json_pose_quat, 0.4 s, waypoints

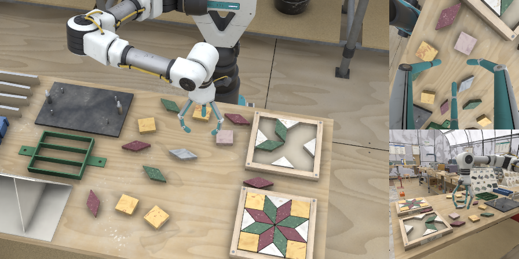R 472 -24 69, 0 0 -100, 100 -1 0, 76, tips 0 -45 200, 38 22 199, -39 22 200. Base. Camera 1548 94 1446, -61 -8 -79, -12 99 -1
{"arm": {"position": [0.472, -0.024, 0.069], "rotation": [0.000, -0.709, -0.705, -0.002], "gripper": 0.076, "thumb": [0.000, -0.045, 0.200], "index": [0.038, 0.022, 0.199], "middle": [-0.039, 0.022, 0.200]}, "base": [0.000, 0.000, 0.000]}

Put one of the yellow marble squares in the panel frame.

{"arm": {"position": [0.453, -0.196, 0.054], "rotation": [0.000, -0.773, -0.635, 0.001], "thumb": [0.000, -0.046, 0.199], "middle": [-0.038, 0.022, 0.200]}}
